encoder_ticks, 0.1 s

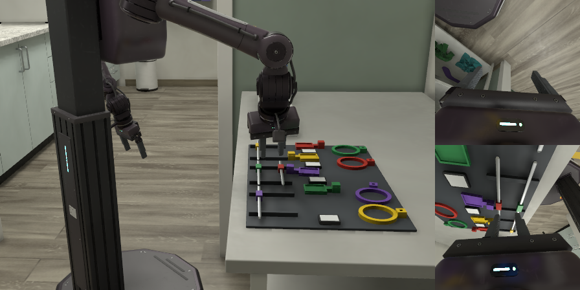R joints 84 139 -107 97 -67 31 -9, 104 -566 890, 34 34 -87, -81 57 -10, 32. L joints 40 65 -124 111 11 -43 96, 220 269 637, 30 0 -96, 0 100 0, 110. Torso joints 735. Base. Camera -733 -1353 1305, 61 72 -33, 76 -65 -1
3001,3634,827,3148,1287,2405,1947,32,2505,2789,639,3307,2175,1557,3143,110,735,0,0,2048

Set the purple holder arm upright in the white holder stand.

2961,3618,795,3034,1275,2515,1909,32,2505,2789,639,3308,2175,1556,3143,110,735,0,0,2048
